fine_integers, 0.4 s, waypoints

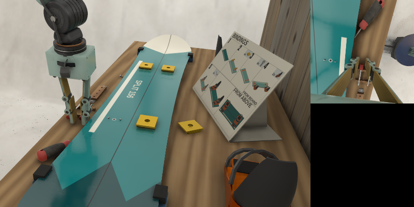R 10 -740 -1, 12 0 -99, 0 100 0, 27. Base. Camera -772 -1078 483, 88 10 -46, 14 -99 7
1012,-74013,-148,37,30201,17,2651,0,0,0

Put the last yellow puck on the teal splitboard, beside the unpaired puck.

1144,-74919,3154,348,30047,-270,6656,-3,-10,-1
